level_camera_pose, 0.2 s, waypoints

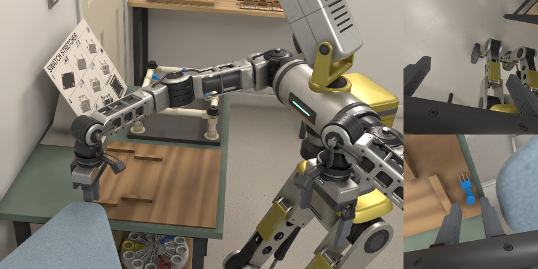R -234 868 1048, 0 100 0, -20 0 -98, 28. L 279 696 804, 0 100 0, -40 0 92, 110. Base. Camera 920, 3 53 85, 100 -5 0
R441717512500600500480500402028 L570674451500600500460500592110 B500500500

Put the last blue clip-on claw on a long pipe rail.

R441720512
